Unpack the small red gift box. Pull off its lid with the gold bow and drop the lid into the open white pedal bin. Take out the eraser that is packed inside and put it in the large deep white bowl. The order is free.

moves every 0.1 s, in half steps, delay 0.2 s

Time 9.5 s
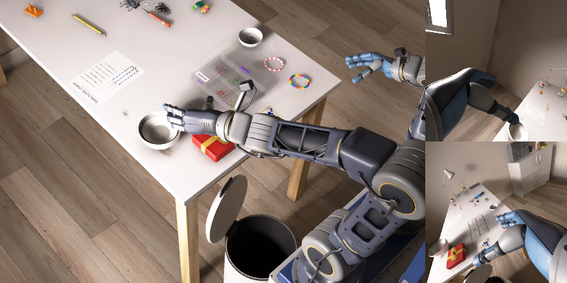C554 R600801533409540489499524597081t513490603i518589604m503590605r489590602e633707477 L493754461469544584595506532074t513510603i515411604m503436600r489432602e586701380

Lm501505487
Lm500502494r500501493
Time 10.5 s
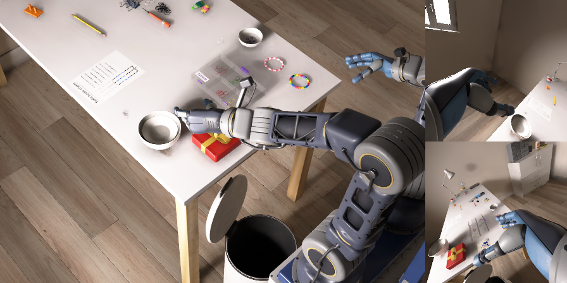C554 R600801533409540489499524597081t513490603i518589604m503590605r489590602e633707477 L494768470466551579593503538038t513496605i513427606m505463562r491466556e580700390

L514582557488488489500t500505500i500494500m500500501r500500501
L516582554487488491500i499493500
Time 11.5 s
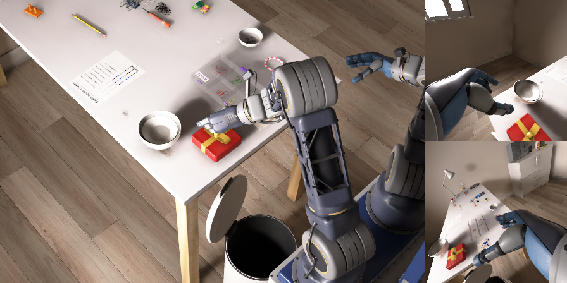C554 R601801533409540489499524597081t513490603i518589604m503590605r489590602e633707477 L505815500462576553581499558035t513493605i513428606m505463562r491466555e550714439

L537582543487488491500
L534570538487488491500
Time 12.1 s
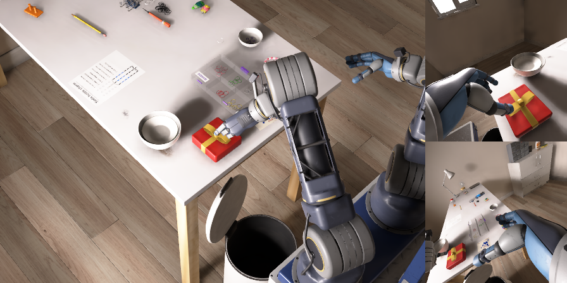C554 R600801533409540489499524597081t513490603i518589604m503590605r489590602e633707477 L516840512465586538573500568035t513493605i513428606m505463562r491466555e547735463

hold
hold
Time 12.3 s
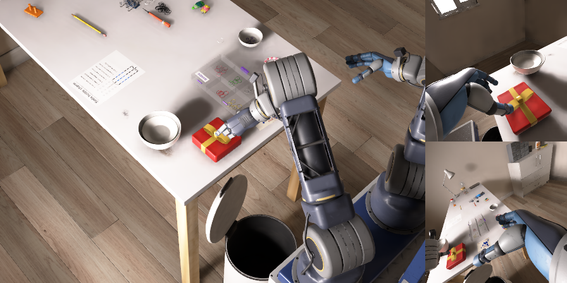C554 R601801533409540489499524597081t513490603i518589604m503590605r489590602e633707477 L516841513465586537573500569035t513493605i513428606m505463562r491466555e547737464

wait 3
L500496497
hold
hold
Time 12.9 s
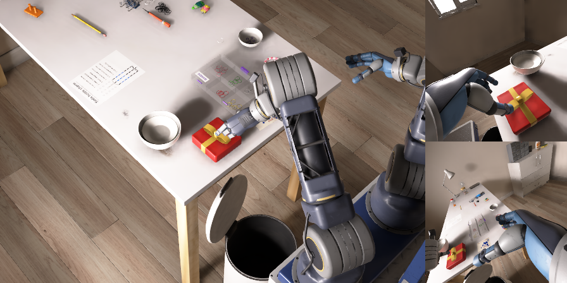C554 R601801533409540489499524597081t513490603i518589604m503590605r489590602e633707477 L516840513465586538573500568035t513493605i513428606m505463562r491466555e547737464

L500500500t500501500
L492512509t500498500i500504500
L481526518498500499500
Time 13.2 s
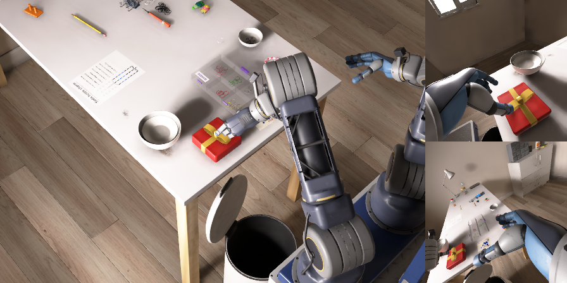C554 R600801533409540489499524597081t513490603i518589604m503590605r489590602e633707477 L516840513465586538573500568035t513493605i513428606m505463562r491466555e547737464

L472544526i500504500
L468554530t500498500i500505500
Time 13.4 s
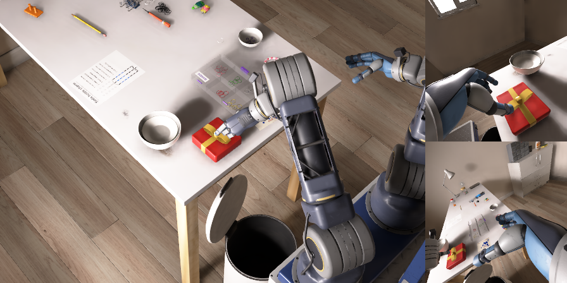C554 R601801533409540489499524597081t513490603i518589604m503590605r489590602e633707477 L515841514465586538573500568035t513493605i513429606m505463562r491466555e546738465

L479552521t500498500i500505500
L492544509t500498500i500505500
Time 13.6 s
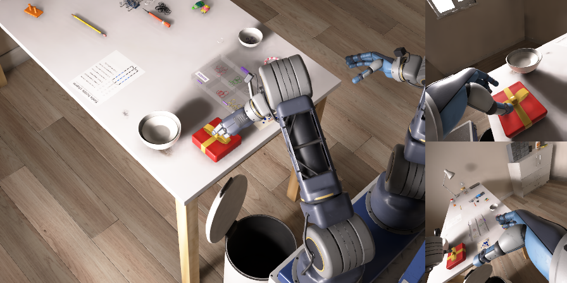C554 R601801533409540489499524597081t513490603i518589604m503590605r489590602e633707477 L512846517465586537573500569032t513492605i513432606m505463562r491466555e544743467

L499534502t500498500i500506500
L498522499t500497500i500506500
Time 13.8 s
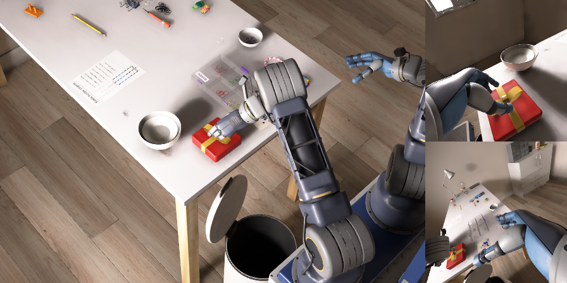C554 R600801533409540489499524597081t513490603i518589604m503590605r489590602e633707477 L509853520465586537573500569029t513491605i513435606m505463562r491466555e543749470

L501510498t500497500i500506500
L501502498t500496500i500506500
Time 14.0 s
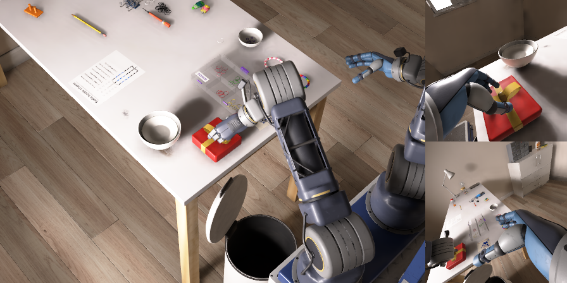C554 R601801533409540489499524597081t513490603i518589604m503590605r489590602e633707477 L509857520465586537573500569027t513490605i513438606m505463562r491466555e543752472

Lt500495500i500506500
Lt499494500i500506500
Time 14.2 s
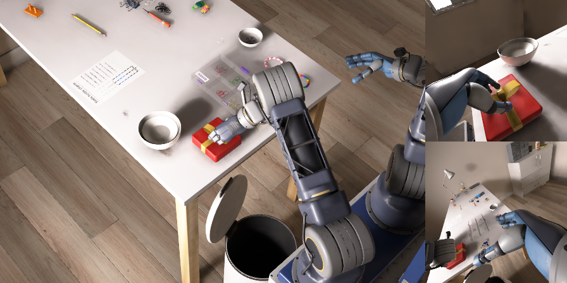C554 R601801533409540489499524597081t513490603i518589604m503590605r489590602e633707477 L509858520465586537573500569023t513488605i513441606m505463562r491466555e543753473

Lt499494500i500506500
L501494498t500493500i501506500
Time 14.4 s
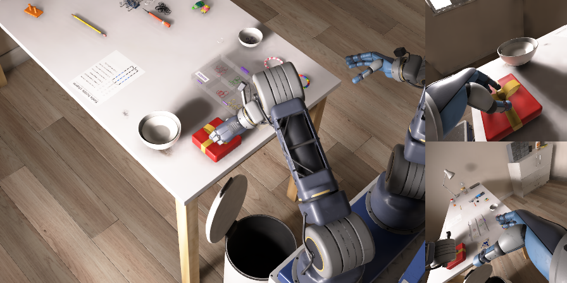C554 R601801533409540489499524597081t513490603i518589604m503590605r489590602e633707477 L509858520465586537573500568019t513486605i513445606m505463562r491466555e543753473

L501478498t500493500i501507500
L503458497t500493499i501507499
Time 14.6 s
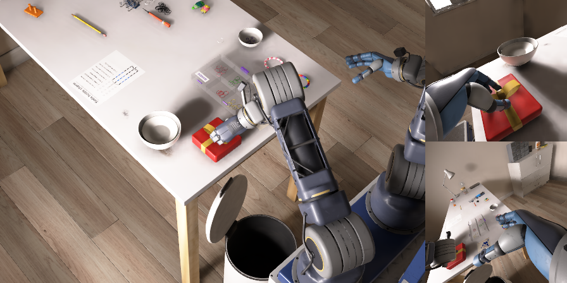C554 R601801533409540489499524597081t513490603i518589604m503590605r489590602e633707477 L509858520465586537573500568014t512482605i513448606m505463562r491466555e543753473

L504434495t500493499i500502499
L509420489i501506498
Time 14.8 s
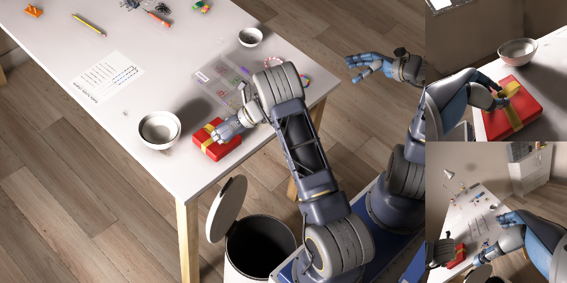C554 R600801533409540489499524597081t513490603i518589604m503590605r489590602e633707477 L509856520465586537573500568009t513479605i513451606m505463562r491466555e543752472

L520432480t501488497i502512496m500500498r500500498
L525456474t502484495i503519493m500500497
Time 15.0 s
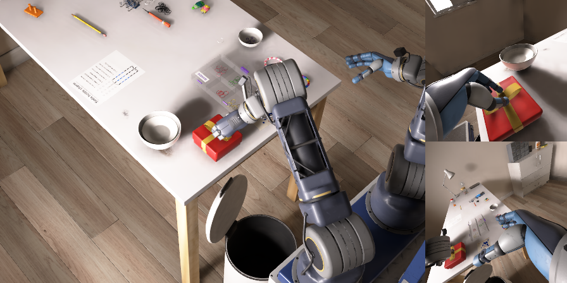C554 R600801533409540489499524597081t513490603i518589604m503590605r489590602e633707477 L510850520465586537573500568007t512477605i513452606m505463562r491466555e543747469

L519478482t502483494r500500497
Lt502482494i502519492m500500497
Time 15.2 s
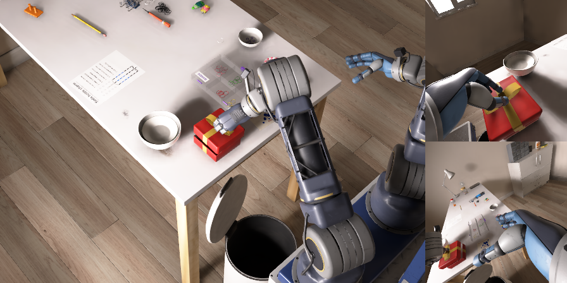C554 R601801533409540489499524597081t513490603i518589604m503590605r489590602e633707477 L512842518466586537573500568006t512476605i513452606m505463562r491466555e545740466

Lm500500497r500500498
Lt507484495r500500498
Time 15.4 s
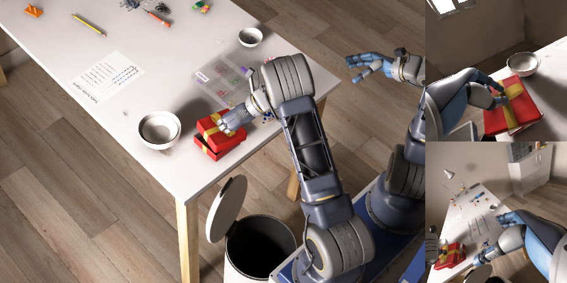C554 R601801533409540489499524597081t513490603i518589604m503590605r489590602e633707477 L514839516465586537573500568005t511476605i519454606m505463560r491466553e546738464

Lt503492498i500507497m500500497r500500498
Lt503491497i501509496r500500498
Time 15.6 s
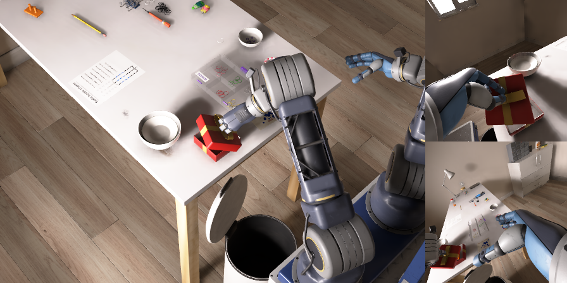C554 R600801533409540489499524597081t513490603i518589604m503590605r489590602e633707477 L514839516465586537573500568000t511468602i516462603m505463558r491466552e546738464

Lt502500502i499496502m500500506r500500505
L500498497t502507502i498490503m500500505r500500505
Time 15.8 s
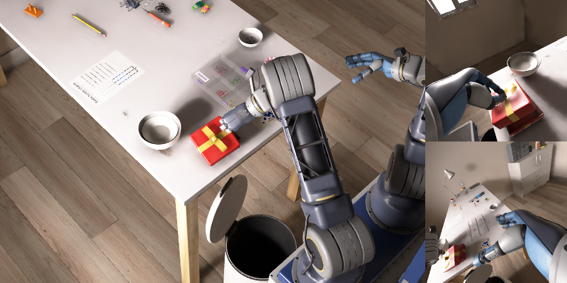C554 R600801533409540489499524597081t513490603i518589604m503590605r489590602e633707477 L514839516465586537573500568000t511468603i515462603m505463557r491466551e546738464

L497498492503502497500t503518502i498475502m500500505
L492498485504506493500m500500502
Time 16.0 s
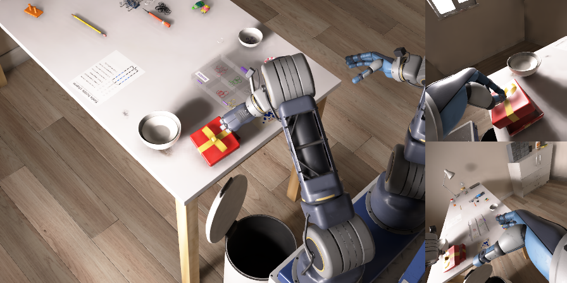C554 R600801533409540489499524597081t513490603i518589604m503590605r489590602e633707477 L514839516465586537573500568000t510468603i515461604m505463556r491466551e546738464

L487498478506512487500t500512500i499483499m500500502
L485498471507514483500
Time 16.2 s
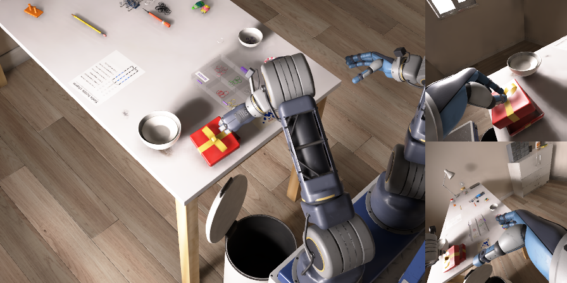C554 R600801533409540489499524597081t513490603i518589604m503590605r489590602e633707477 L513839515466586538573499568004t512474605i513452606m505463561r491466555e545737464

L484498467507516483500
L482498466507516483500
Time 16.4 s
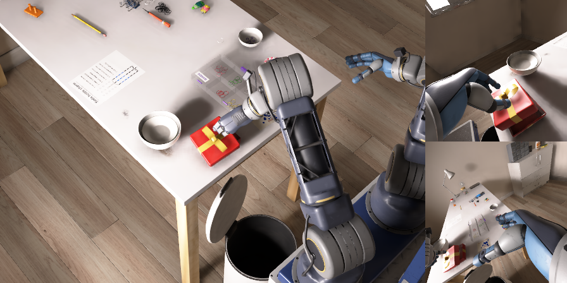C554 R600801533409540489499524597081t513490603i518589604m503590605r489590602e633707477 L512840513472587541576494565021t513485605i513438606m505464562r491466555e543734461

L482498469507516480500i500499500
L483498471507514483500
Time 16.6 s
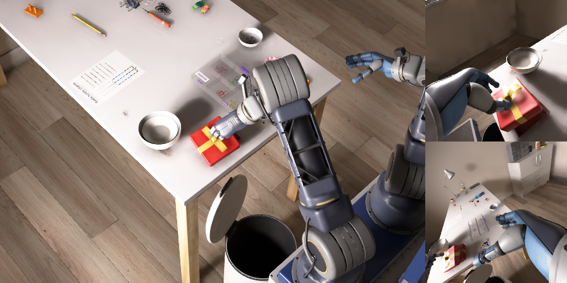C554 R601801533409540489499524597081t513490603i518589604m503590605r489590602e633707477 L511840510481587545579487560024t512486605i513436605m505463563r491466555e540731456

L487498475506512487500
L490498481505508488500
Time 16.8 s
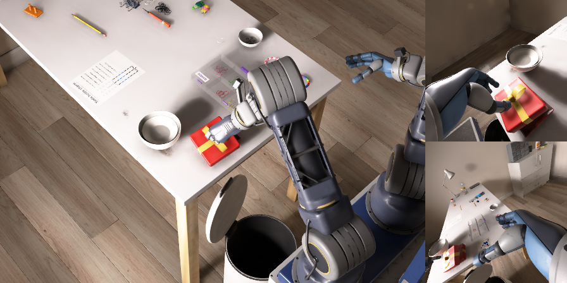C554 R601801533409540489499524597081t513490603i518589604m503590605r489590602e633707477 L509840507490587548581479554024t512486605i512435605m505463563r491466555e537728451

L496498489502504494500
hold
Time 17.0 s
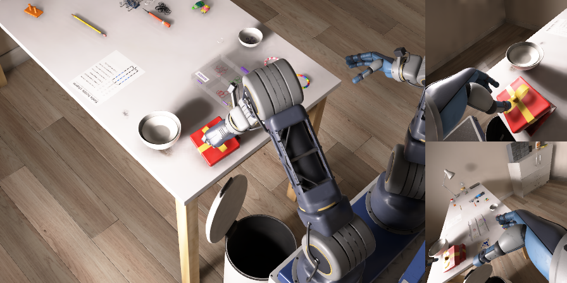C554 R601801533409540489499524597081t513490603i518589604m503590605r489590602e633707477 L508840504497586550582474550024t512486605i513435605m505463563r491466555e535726448

L501498498
L498498499500500500500
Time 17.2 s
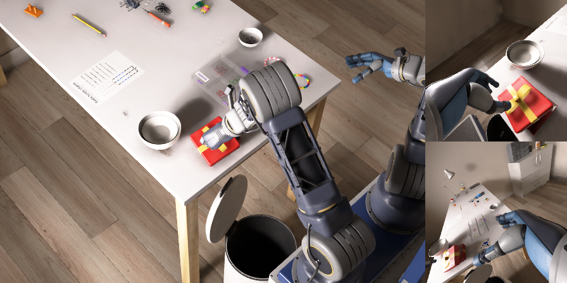C554 R600801533409540489499524597081t513490603i518589604m503590605r489590602e633707477 L507839503500586551583471548024t512486605i513435605m505463563r491466555e534725446

hold
hold
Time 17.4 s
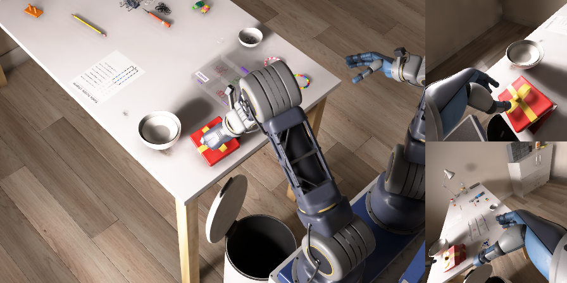C554 R600801533409540489499524597081t513490603i518589604m503590605r489590602e633707477 L507839503500586551583471548024t512486605i513435605m505463563r491466555e535725446

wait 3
L503498500
hold
hold
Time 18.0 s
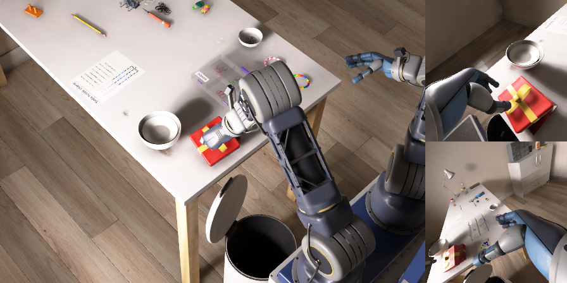C554 R600801533409540489499524597081t513490603i518589604m503590605r489590602e633707477 L507840503500586551583471548024t512486605i513435605m505463563r491466555e534725446

hold
L502520510t500494500i500505500
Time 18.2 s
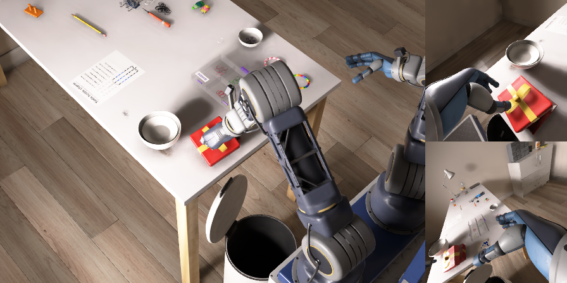C554 R600801533409540489499524597081t513490603i518589604m503590605r489590602e633707477 L507839503500586551583471548024t512486605i513435605m505463563r491466555e534725446

L501542523500498503500
L500550530500496503500t500494500i500505500
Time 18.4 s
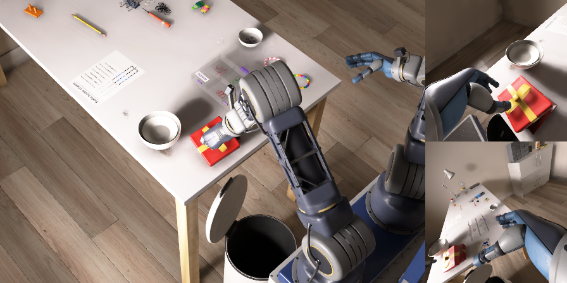C554 R601801533409540489499524597081t513490603i518589604m503590605r489590602e633707477 L507840504500586551583471548024t512486605i513435605m505463563r491466555e534725446

L502550531500496503500t500498500i500501500
L502540525t501494499i501505499m500500499r500500499
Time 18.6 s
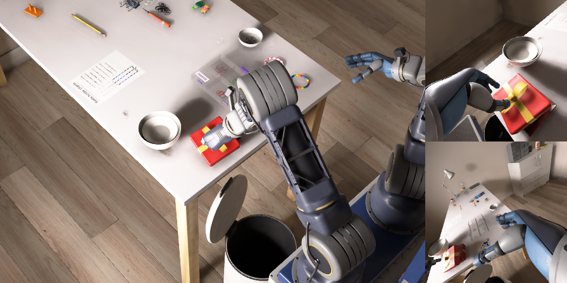C554 R600801533409540489499524597081t513490603i518589604m503590605r489590602e633707477 L507846507499586551582472549018t512482605i513439605m505463563r491466555e533729450

L501524514502498501500t500499500i500502500m499500500r500501500
L500510506t500494498i500505499m500500499
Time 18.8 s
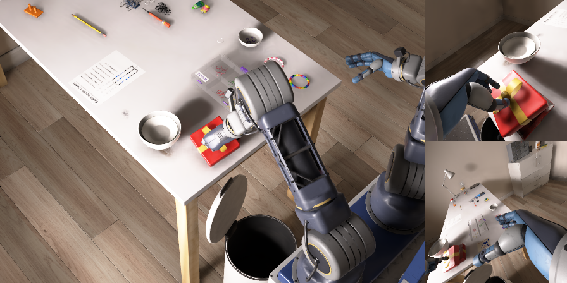C554 R600801533409540489499524597081t513490603i518589604m503590605r489590602e633707477 L507851510498586551582473550016t512480605i513440605m505463563r491466555e532735455

L502502501t500501500i500498500m500500501r500500501
Li499500500
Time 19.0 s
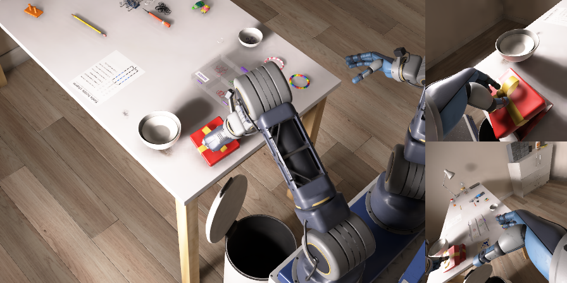C554 R600801533409540489499524597081t513490603i518589604m503590605r489590602e633707477 L507854512497586551582473551013t513478604i513442605m505463562r491466555e532738457

Li500499501m500500501
Lt500497501i500503501
Lt500496500i500504500
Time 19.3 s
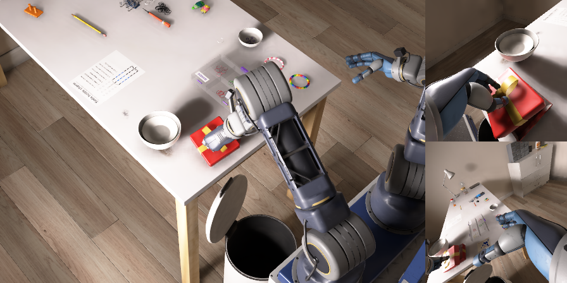C554 R601801533409540489499524597081t513490603i518589604m503590605r489590602e633707477 L507854512497586552582473551013t513478604i513442605m505463563r491466556e532738458

L498496499t500495500i500506500
Lt500495500i500506500
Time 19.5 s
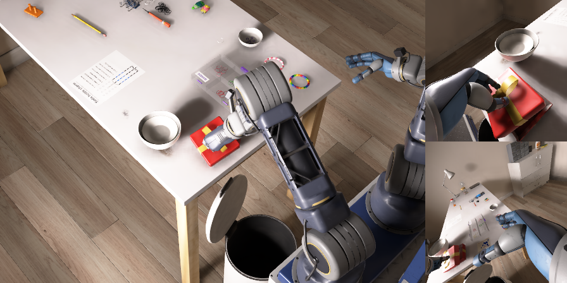C554 R601801533409540489499524597081t513490603i518589604m503590605r489590602e633707477 L507854512497586551582473551011t513477605i513443606m505464563r491466556e532738458

L501496498t500495500i500505500
L503486497t500497500i500502500
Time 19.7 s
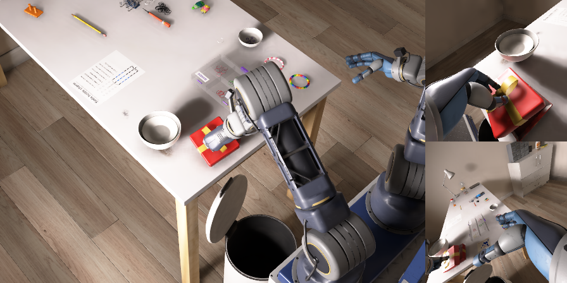C554 R601801533409540489499524597081t513490603i518589604m503590605r489590602e633707477 L507854512497586551582473551007t513474605i513446606m505464563r491466556e532738458

L504472495499498502500t500495498i501507498m500500499r500500499
L509458492498496506500t501489496i502513496m500500497r500500497
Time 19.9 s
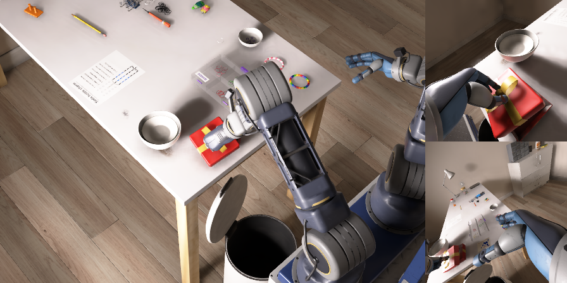C554 R600801533409540489499524597081t513490603i518589604m503590605r489590602e633707477 L507853512497586551582473551005t513473605i513447606m505463563r491466556e532738458

L514452491496494510500t502485494i503517493
L516458490494488516500m500500497
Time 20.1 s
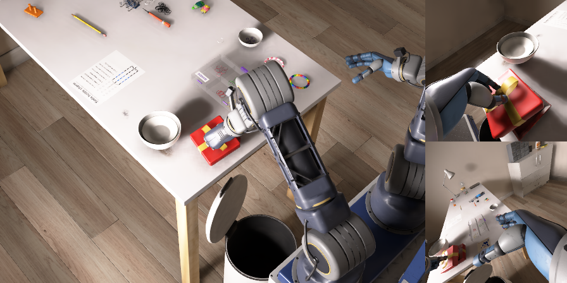C554 R600801533409540489499524597081t513490603i518589604m503590605r489590602e633707477 L508850511495586551581474552005t513473605i513448606m505463562r491466555e533736456

L518466492491484519500t502484495i503516494m500500497r500500498
L518468492490482520500r500500498
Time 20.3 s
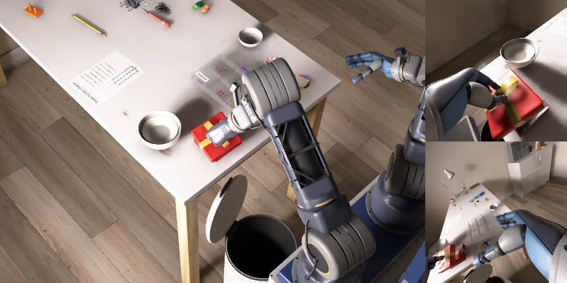C554 R601801533409540489499524597081t513490603i518589604m503590605r489590602e633707477 L509845510490586549581478555004t513472604i513449605m505463560r491466553e536733455

L519470490489482522500m500500497r500500498
L517476493491486519500
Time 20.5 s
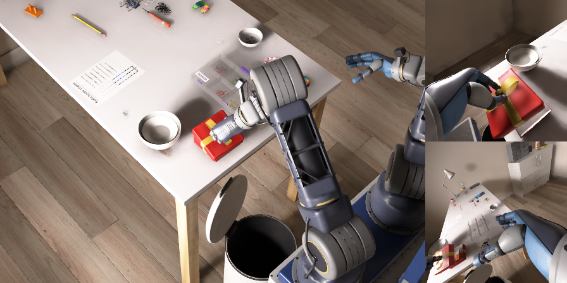C554 R600801533409540489499524597081t513490603i518589604m503590605r489590602e633707477 L511841510480587545579487560004t513473604i513450605m505463559r491466552e540732456

L512482495495490514500m500500497r500500498
L505490494496494507500
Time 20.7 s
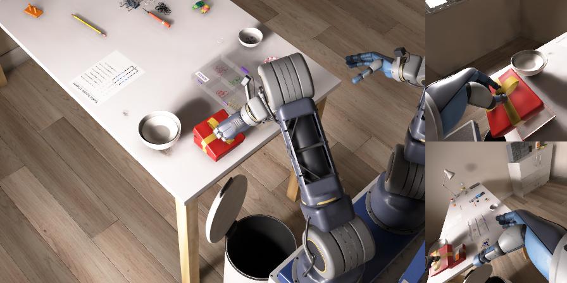C554 R600801533409540489499524597081t513490603i518589604m503590605r489590602e633707477 L512838509471587540575495566003t513472604i514449605m505463557r491466551e544732458

hold
Lm500500498r500499498
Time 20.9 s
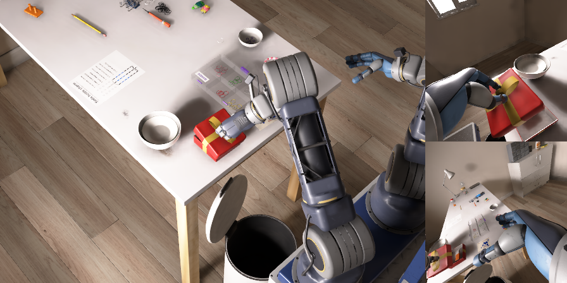C554 R600801533409540489499524597081t513490603i518589604m503590605r489590602e633707477 L513837508465586538573500568003t513472604i514449605m505463556r491466550e546732460

hold
L505498497
L524498484e503494497
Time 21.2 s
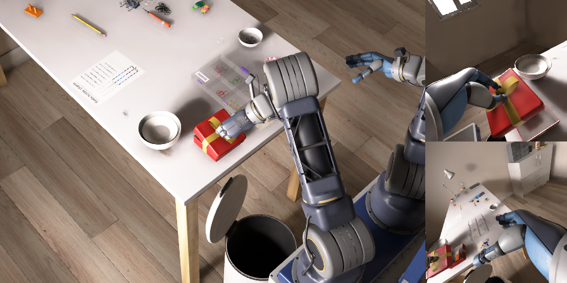C554 R601801533409540489499524597081t513490603i518589604m503590605r489590602e633707477 L513837508465586537573500568003t513472604i514449605m505463554r491465549e546732460

L546500469502504501500t502484494m500499499r500499499
L568506453502508501500
